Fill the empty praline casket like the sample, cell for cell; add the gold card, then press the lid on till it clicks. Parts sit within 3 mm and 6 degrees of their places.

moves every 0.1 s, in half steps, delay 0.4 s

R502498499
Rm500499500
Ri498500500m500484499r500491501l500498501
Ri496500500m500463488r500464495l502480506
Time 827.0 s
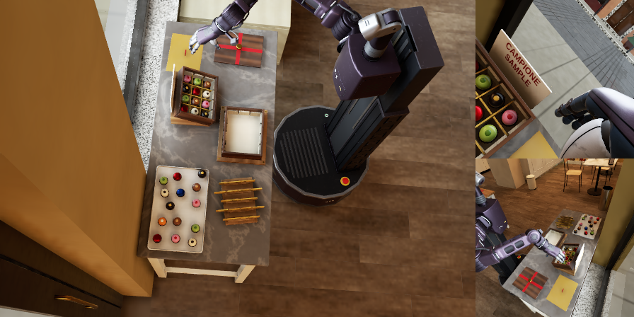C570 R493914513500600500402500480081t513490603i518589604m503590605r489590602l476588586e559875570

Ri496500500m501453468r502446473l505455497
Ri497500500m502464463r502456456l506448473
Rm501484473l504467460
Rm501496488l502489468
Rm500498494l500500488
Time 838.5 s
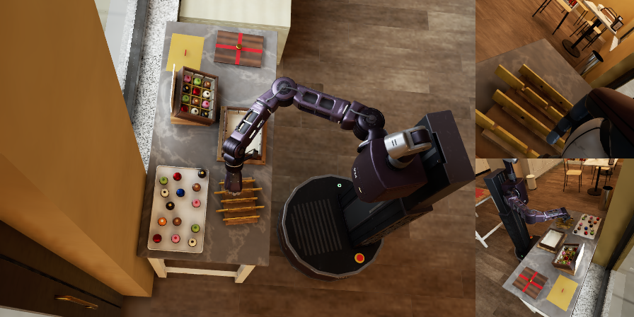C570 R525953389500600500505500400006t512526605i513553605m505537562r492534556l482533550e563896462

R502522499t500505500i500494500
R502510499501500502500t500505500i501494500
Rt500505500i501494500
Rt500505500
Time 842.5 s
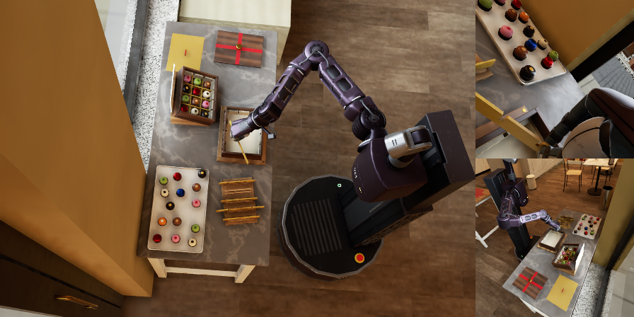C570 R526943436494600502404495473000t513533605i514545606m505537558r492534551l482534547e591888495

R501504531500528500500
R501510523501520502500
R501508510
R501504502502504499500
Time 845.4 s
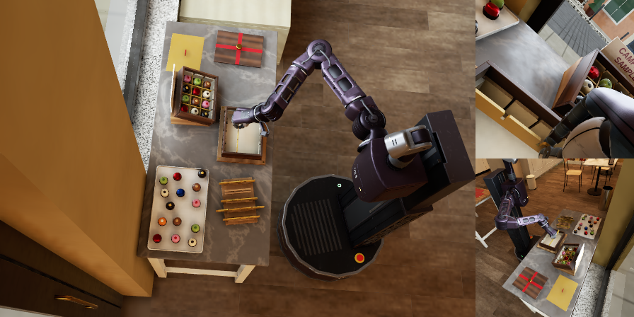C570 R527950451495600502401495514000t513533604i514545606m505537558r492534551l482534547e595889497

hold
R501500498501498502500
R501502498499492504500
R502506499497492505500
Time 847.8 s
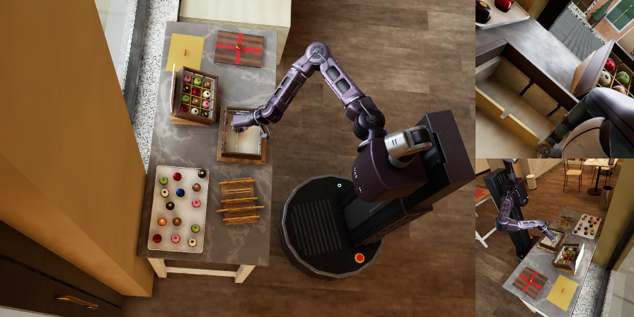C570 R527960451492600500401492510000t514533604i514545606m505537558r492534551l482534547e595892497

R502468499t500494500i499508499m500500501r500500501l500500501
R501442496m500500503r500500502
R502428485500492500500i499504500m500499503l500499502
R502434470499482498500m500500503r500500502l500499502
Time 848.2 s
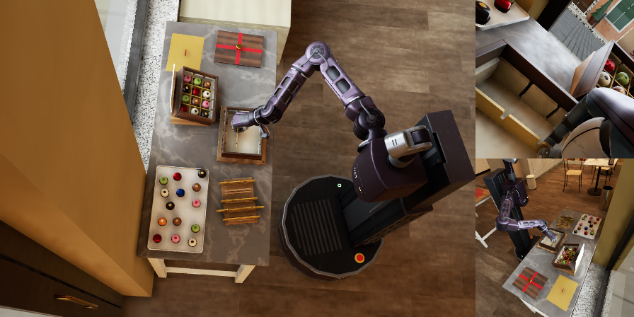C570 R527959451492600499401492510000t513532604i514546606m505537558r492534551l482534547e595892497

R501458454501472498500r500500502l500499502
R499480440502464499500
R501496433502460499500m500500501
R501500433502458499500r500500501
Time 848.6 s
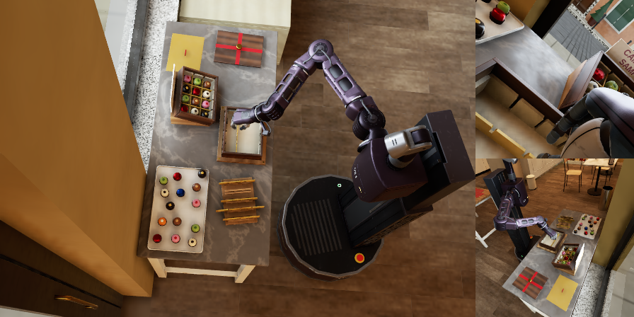C570 R527950450492600499401492508006t513526604i513553605m505537560r492534553l482534548e597890498

R501500433501458498500e468490483
R500500431501458498500
R501498433502460499500
R503500432502460499500
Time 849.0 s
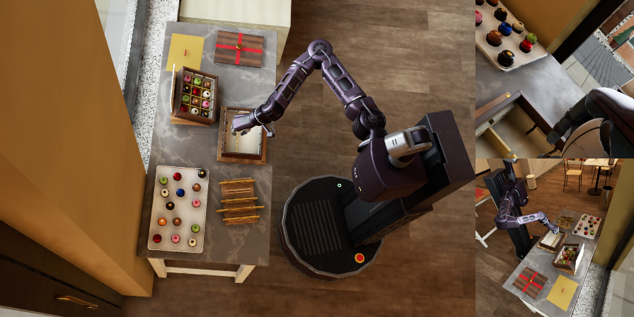C570 R527945440493600499401493486006t513526604i513553606m505537562r492534555l482533550e594889496

R503498432500460500500
R501498433499460498500
R501500435501460498500
R501500433502458499500
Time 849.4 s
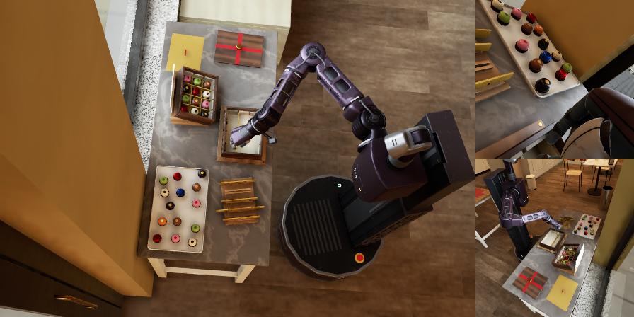C570 R527945427495600498409494459006t513526604i513553606m505536562r492534555l482533550e587888492

R503500432502458499500
R501498433502458499500
R501500435501460498500e463490453
R501498433502460499500e462490449
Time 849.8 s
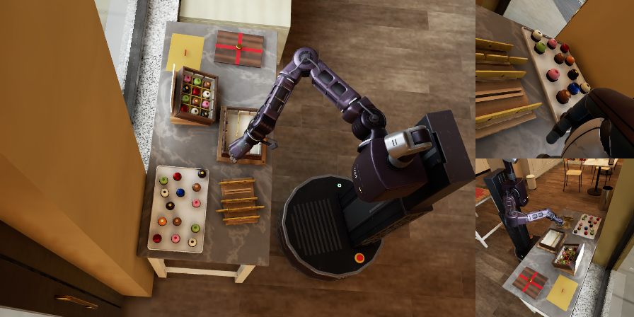C570 R527945414496600498423496436006t513526604i513553606m505536562r492534555l482533550e580887486

R503498432502460499500
R503498432502458499500
R503500434499458498500
R503500434500458500500
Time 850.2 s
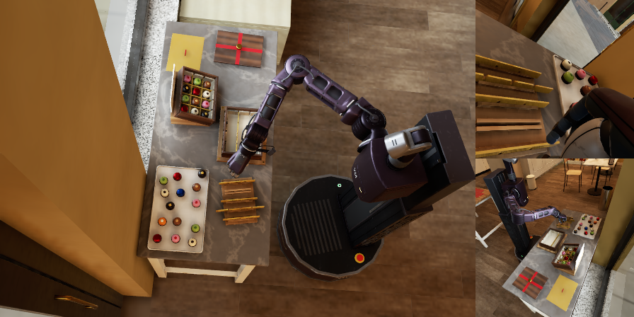C570 R527945401498600498445497417006t513526604i513553606m505536562r492534555l482533550e572886478

R503500432502458499500
R501500435502460499500
R501510441502464499500
R502524451500470500500
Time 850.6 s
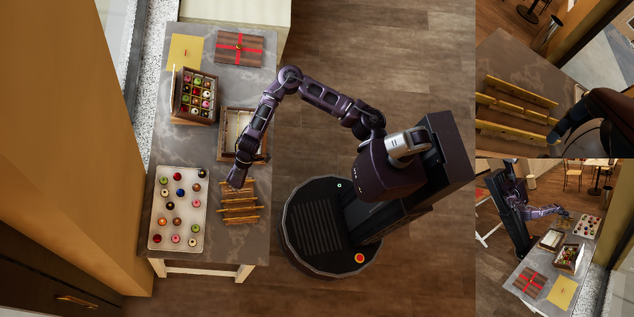C570 R527945388499600499470499405006t513526604i513553606m505536562r492534555l482533550e565886467

R503538470500482500500
R502542487e496520480
R503530497
R502512499
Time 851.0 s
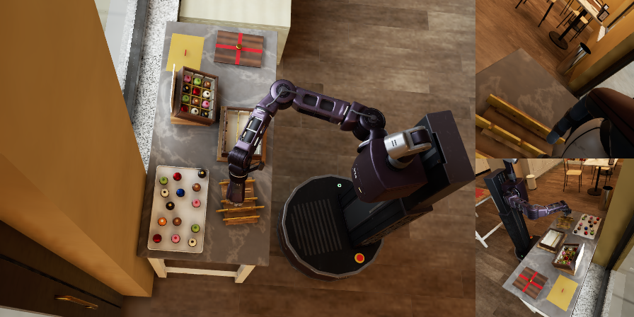C570 R527945376500600500496500400006t513526604i513553606m505536562r492534555l482533550e560890454

hold
hold
hold
hold
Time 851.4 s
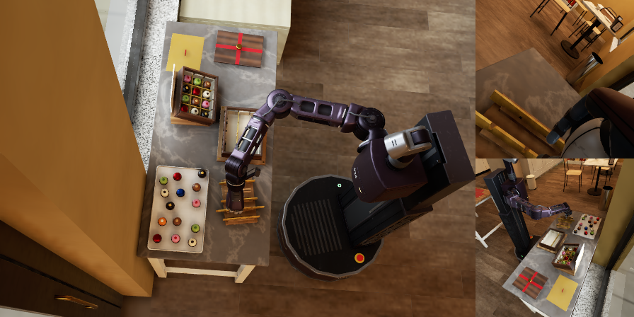C570 R527953372500600500504500400006t513526604i513553606m505536562r492534555l482533550e559895449

R502512499
R504526499t499504500i500495500
R504532499
R502526499i501494500
R502516499t500504501i501494500
Rt500503500i501494499
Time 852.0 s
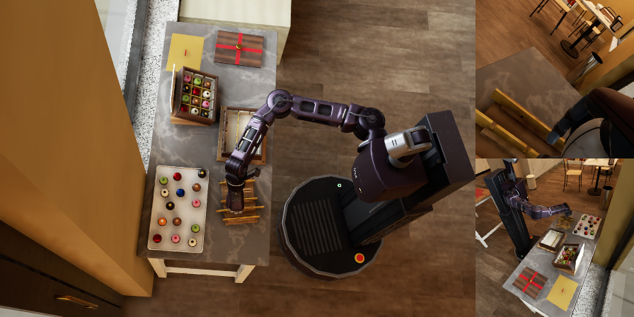C570 R527953372500600500504500400006t513526604i513553606m505536562r492534555l482533550e559895449

Rt500504500
Rt500505499i500497499
Rt501505498i501494498m500500499r500500499
Ri501493498m500500498r500500497l500501498
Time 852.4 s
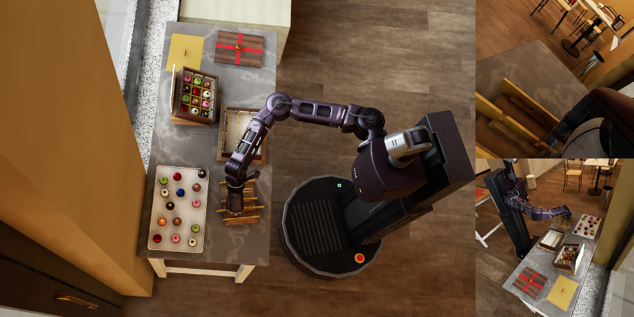C570 R527959372500600500504500400000t512530604i514547606m505536562r492534555l482533550e559898449

Ri501493498m500500497
Rm500500497
Rt500504499r500500498l501500498
hold
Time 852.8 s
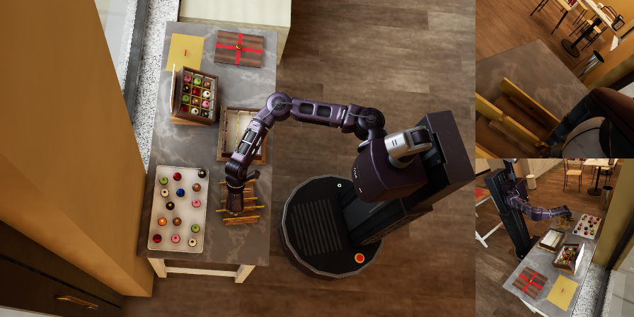C570 R527959372500600500504500400000t512533605i514545606m505536562r492534555l482533550e559898449

hold
hold
hold
hold
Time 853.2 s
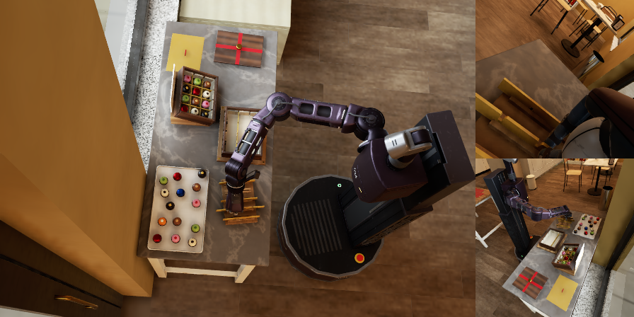C570 R527959372500600500504500400000t513532604i514544606m505537559r492534552l482534547e559898449

hold
R502472499
R501442502
R502418508501504502500
R505420515500512500500e505448530
R508446533500522500500
R509476550500532500500
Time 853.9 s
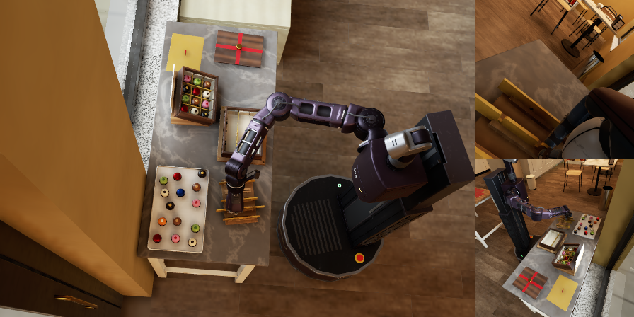C570 R527958372500600500504500400000t513532604i514544606m505537559r492534551l482533546e559898449

R510494562501540502500
R511498564499540502500
R512498561499540502500
R511500559501540502500
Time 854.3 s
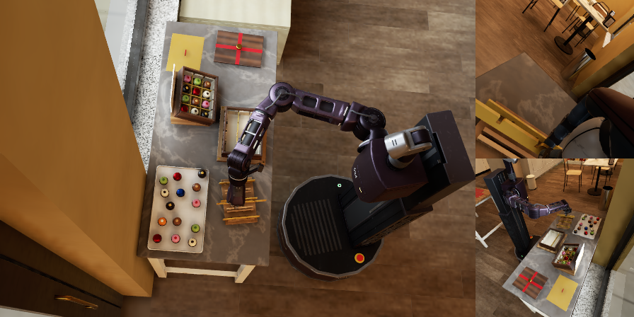C570 R527944376500600500497500400000t512532604i514544606m505537559r492534551l482533546e560889455

R512500561500542500500
R510498562500540500500e536490552
R510498562501540502500e538494551
R510498562501540502500e540500549
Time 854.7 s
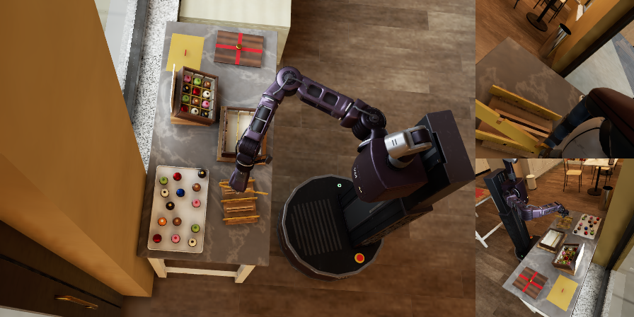C570 R529943388498600499470499404000t512532604i514544606m505537559r492534551l482533546e566885468

R510500562501542502500e542506548
R510500562501542502500e543508548
R510498562501540502500e542508542
R510498560501540502500
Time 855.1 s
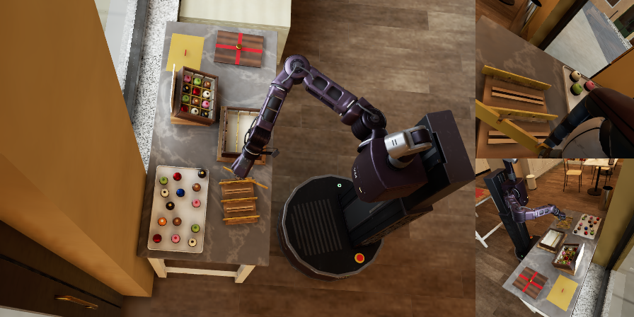C570 R531943400497600500446498416000t512532604i514544606m505537559r492534551l482533546e573883478

R510500562501540502500
R510500562499540502500
R510498562499540502500
R510500560501540502500
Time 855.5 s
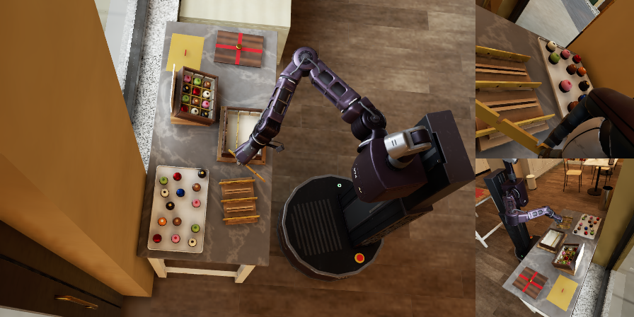C570 R532943413495600501425497434000t512532604i514544606m505537559r492534551l482533546e581885487

R510500560500540500500
R510500560501540502500
R510498562501540502500
R510500562501540502500
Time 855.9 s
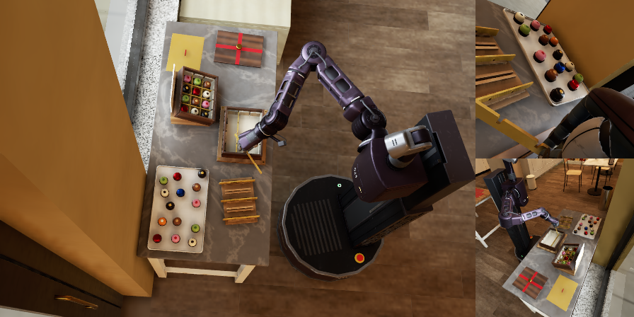C570 R534943425494600501410495457000t512532604i514544606m505537559r492534551l482533546e589886493

R508500560501540502500
R508500556501538502500
R506504542501530502500
R504508528500520500500
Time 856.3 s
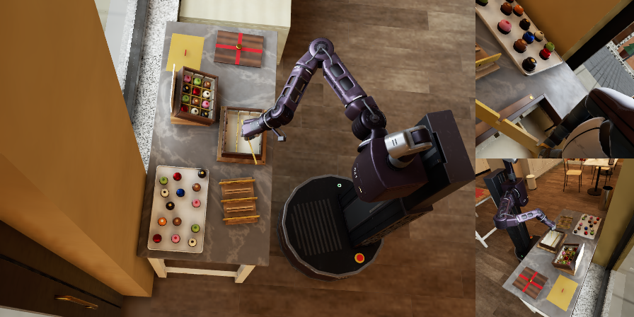C570 R536943438494600502402494483000t512532604i514544606m505536559r492534551l482533546e596888498

R502508514
hold
hold
R501500498
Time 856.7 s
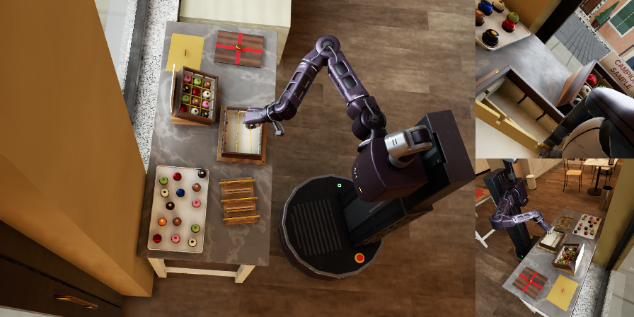C570 R537943449493600503401493508000t512532604i514544606m505537559r492534551l482533546e602888501

hold
R501502498500504500500
R499506498498508501500
R499510498498510499500
R499512498
R501512498500502500500
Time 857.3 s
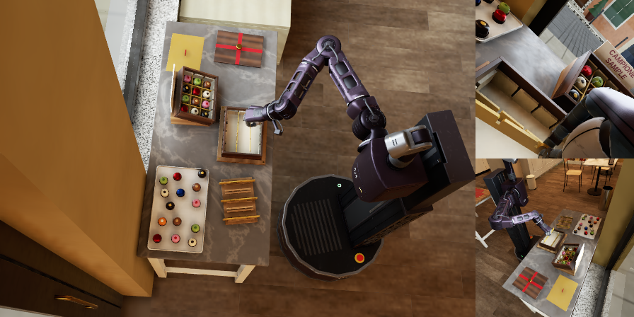C570 R538944451494600504401493512000t512532604i514544606m505537559r492534551l482533546e603889501

R501510496
R503510495
R501510496496500501500
R500514500494500500500
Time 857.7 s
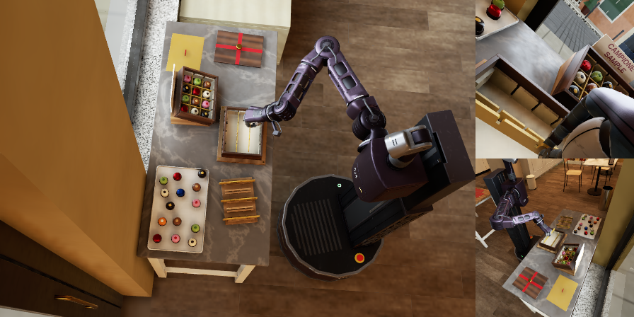C570 R538946451494600503402494517000t512532604i514544606m505537559r492534551l482533546e601889500

R501516502492500500500
R502514501494500500500
R502508499
hold
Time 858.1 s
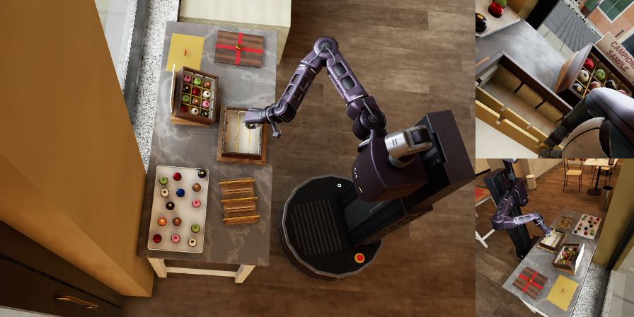C570 R538948450494600502402493517000t512532604i514544606m505537559r492534551l482533546e601889500

hold
hold
hold
hold
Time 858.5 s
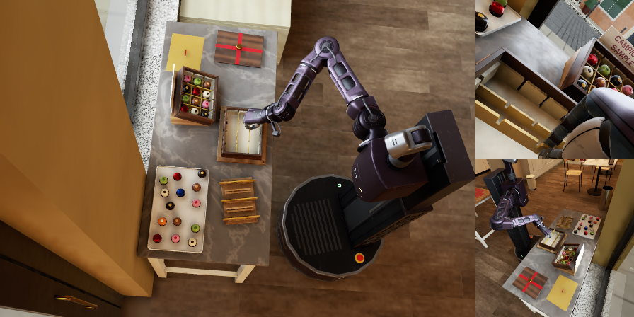C570 R538951451494600498402494517000t512532604i514544606m505537559r492534551l482533546e602890501

R499498498
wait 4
R501500498
R501504498499500498500
R501508498
R499512498
R499512498
R501512498
R501512498
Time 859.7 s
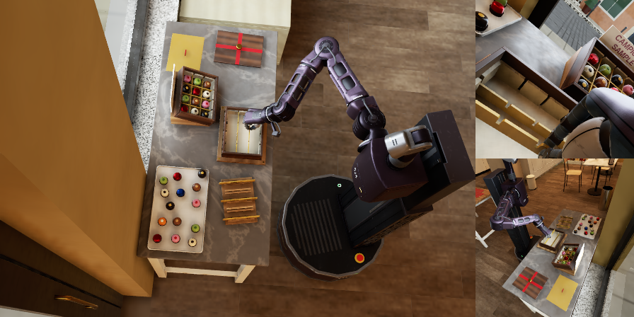C570 R538951451494600498402495517000t512532604i514544606m505537559r492534551l482533546e602890501

R501512498
R500512500
R502512499
R502512499
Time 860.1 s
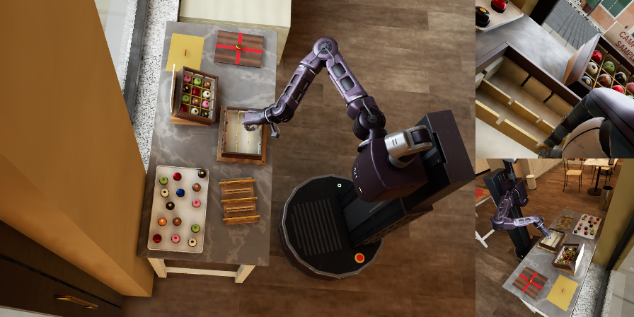C570 R538954450495600498402495517000t512532604i514544606m505537559r492534551l482533546e601890500

R501512498
R499512498
R499512498
hold
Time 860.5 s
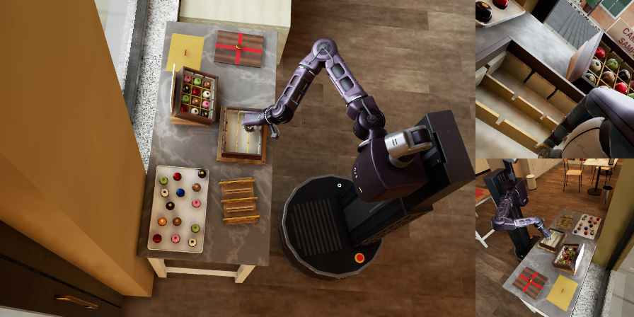C570 R538957451495600497402495517000t512532604i514544606m505536559r492534551l482533546e601891500

R501502498
hold
hold
hold
